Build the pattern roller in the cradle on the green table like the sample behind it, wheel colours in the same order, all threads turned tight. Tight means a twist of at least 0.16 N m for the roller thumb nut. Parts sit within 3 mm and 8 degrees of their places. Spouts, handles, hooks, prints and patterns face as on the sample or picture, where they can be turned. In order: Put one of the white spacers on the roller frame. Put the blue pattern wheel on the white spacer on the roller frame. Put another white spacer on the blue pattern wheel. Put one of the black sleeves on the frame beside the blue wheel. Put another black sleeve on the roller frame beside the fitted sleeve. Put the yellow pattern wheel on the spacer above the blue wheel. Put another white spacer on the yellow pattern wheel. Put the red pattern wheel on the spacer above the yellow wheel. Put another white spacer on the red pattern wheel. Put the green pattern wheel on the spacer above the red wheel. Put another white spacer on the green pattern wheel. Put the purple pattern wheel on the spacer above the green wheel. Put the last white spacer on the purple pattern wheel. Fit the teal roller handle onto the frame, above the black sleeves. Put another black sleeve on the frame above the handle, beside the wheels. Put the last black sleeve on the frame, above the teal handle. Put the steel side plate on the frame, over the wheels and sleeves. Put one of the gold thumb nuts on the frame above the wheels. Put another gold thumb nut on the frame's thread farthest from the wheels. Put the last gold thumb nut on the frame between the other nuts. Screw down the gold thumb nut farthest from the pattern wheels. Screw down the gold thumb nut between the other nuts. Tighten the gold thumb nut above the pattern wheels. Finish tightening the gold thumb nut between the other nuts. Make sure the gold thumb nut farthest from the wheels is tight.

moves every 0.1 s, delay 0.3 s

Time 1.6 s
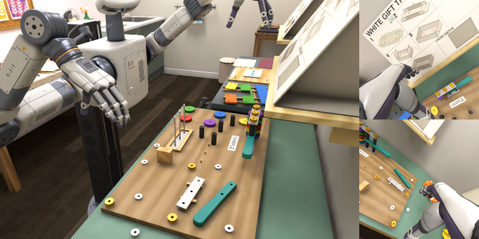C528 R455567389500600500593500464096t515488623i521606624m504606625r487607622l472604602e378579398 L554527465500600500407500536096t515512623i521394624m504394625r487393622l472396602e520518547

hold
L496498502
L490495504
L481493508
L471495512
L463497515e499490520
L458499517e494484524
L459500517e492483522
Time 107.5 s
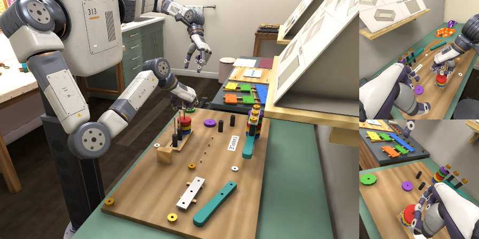C528 R505609479497598522599500515007t518531606i518562608m507546563r490543556l478542550e438593401 L514576516467591474437500578041t515491624i515415626m506457574r490460566l479461560e469518613

R500508500
hold
hold
hold
Rt500502499i501496499 Lt500501500i500499500
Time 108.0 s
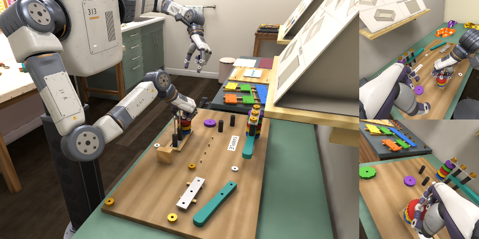C528 R505618479497598522599500515007t518531606i518562608m507546563r490543556l478542550e433594401 L514576516467591474437500578041t515491624i515415626m506457574r490460566l479461560e469518613

Rt499500500i500499500
Rt500498500i500502500
Rt500495501i499504500
R500500500t500494500i499507499m500499503r500499502l500499501
Rm500498507r500496503l501498505
Ri500503499m500498507r500499505l500499504
Rt499500500m500499507r500499504l501498504
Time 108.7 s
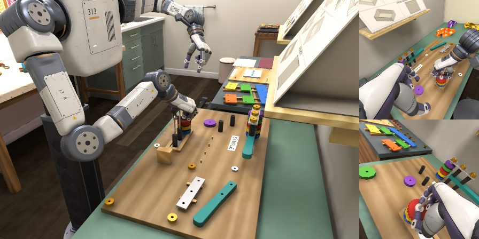C528 R505618479497598522599500515010t518529607i518564608m507546563r490543556l478542550e433594401 L514576516467591474437500578042t515492624i515414626m506457574r490460566l479461560e469518613

R500495500i500499500m500500505r500500506l501499504 L500498504
R500487500t500501500r500499505l501499504 L499495512500498500500
R500476500m500500502r500500504l500500503e511495499 L498495520500496500500
R500466500r500500502e516493499 L497499526500495499500
R499462497l500500501e517492499 L497508527500494500500
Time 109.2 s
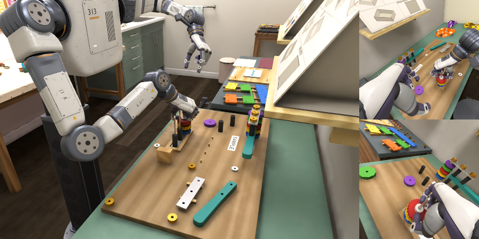C528 R504618479497598522599500515016t517525607i517569607m507543572r490541562l479539556e434594401 L514576516467591474438500578042t515492624i515414626m506457574r490460566l479461560e468518614

R499466491500501500500e513493497 L498519523500495500500
R498473483500502500500 L498531517500496500500
R497482474500503500500 L499542511
R495489464500504500500 L499549508501499500500
R494493455500505500500 L499552507501499500500
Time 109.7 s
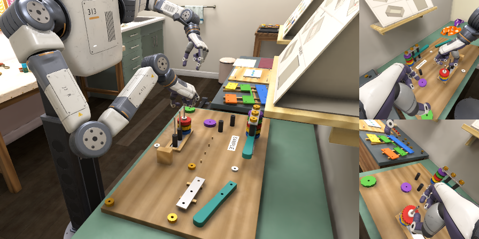C528 R504604478497598522599500515015t517526607i517568608m507543574r490540566l478539559e440591400 L513576526469591471432500573042t515492624i515414626m506457574r490460566l479461560e456516616

R493495449500506500500 L499553507500498500500
R492495447500506500500 L500553507
R492496447500506501500 L500551505
R493496447500506501500e470484465 L500546502
R493496448500506500500e469481465 L500538501
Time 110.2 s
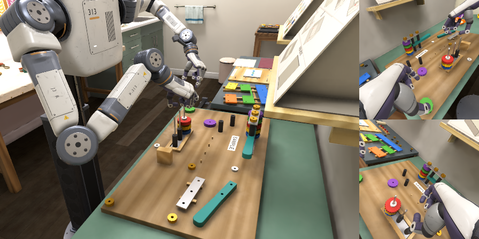C528 R502596459499598522600499507015t517526607i517568608m507543574r490540566l478539559e433589388 L513602532470591470429500570042t515492624i515414626m506457574r490460566l479461560e462517615

R492495447499507500500 L500527501501499499500
R492496450499506500500 L500516501
R493498455500505500500
R495502464500504500500 L500502501
R497506475500503500500
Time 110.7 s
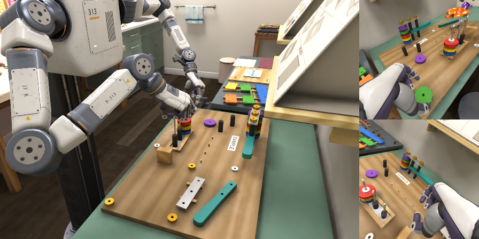C528 R498594432501598522600500496015t517526607i517568608m507543574r490540566l478539559e417581370 L513623533471591470428500570042t515492624i515414626m506457574r490460566l479461560e475522611

R499506486500502500500
hold
R500501499
hold
hold
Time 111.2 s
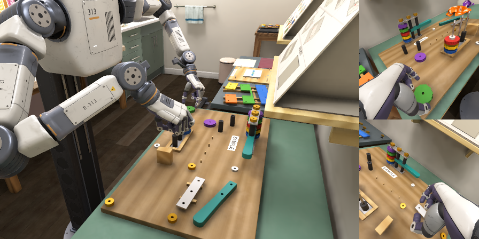C528 R496595416503598522599500490015t517526607i517568608m507543574r490540566l478539559e406574362 L513625533471591470428500569042t515492624i515414626m506457574r490460566l479461560e476523611

L500504500
L500509500
L501512500
L501512500500500501500
L501510500
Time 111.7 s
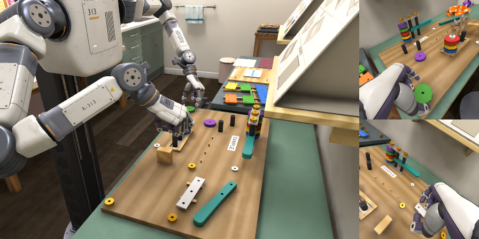C528 R496595415503598522599500489015t517526607i517568608m507543574r490540566l478539559e405574362 L512626534471591470428500569042t515492624i515414626m506457574r490460566l479461560e477523611

L500507500
hold
hold
hold
hold
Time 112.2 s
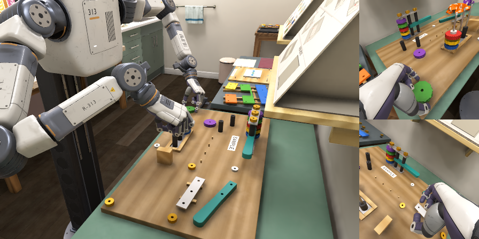C528 R496595415503598522599500489015t517526607i517568608m507543574r490540566l478539559e405574362 L513630534470591470428499569042t515492624i515414626m506457574r490460566l479461560e481525609

Lt500496500i500504500
hold
Lt500496500i500504500
Lt500496500i500505500
hold
Lt500497500i500505500
Lt500499500i500502500
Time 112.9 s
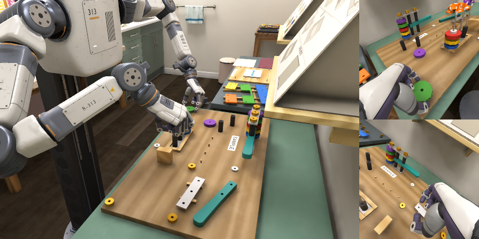C528 R496595415503598522599500489015t517526607i517568608m507543574r490540566l478539559e405574362 L513630534470591470428499569037t515489624i515418626m506457574r490460566l479461560e481525609

Lt501494499i501507499m500500498r500500498l500500499
Lt501488498i501512498m500500497r500500497l500500497
Lt501486498i501514498m500500497l501500497
Lt501484498i501515498m500500497r500500497
Lm500500497r500500497l501499497
Lm500500497
Lm500500497r500500497
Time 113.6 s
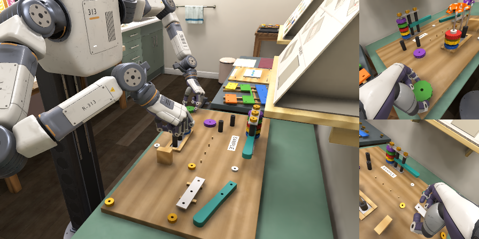C528 R496595415503598522599500489015t517526607i517568608m507543574r490540566l478539559e405574362 L513630534470591470428499569032t515486624i515422625m506457571r490460564l479461557e481525609

Lm500500497r500500497l500500498
R501499500500501500500t500499500i500501500 L500499500
R505496500501504500500 L500496500m500500497r500499497l500500498
R511493501501507500500 L500492500
R518498502502511500500 L500485499
R524507503503514499500 L501480496m500499498r499499499l500499499
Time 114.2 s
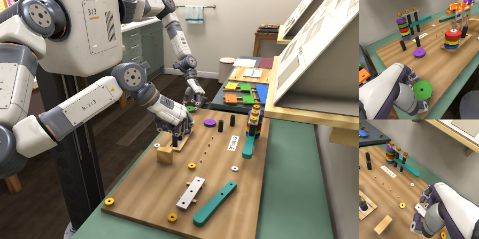C528 R496595415503598522599500489015t517526607i517568608m507543574r490540566l478539559e405574362 L513630534470591470428499569032t515486624i515423625m506457566r490460559l479460553e481525609

R528514503503517499500 L502475488501499501500
R530517503503519499500 L503473479
R529516502503518498500 L503474471500498500500t500485498m500499499r500498499l500499499
R526515502503517498500 L503476466500497500500
R524515503503516498500 L501477462
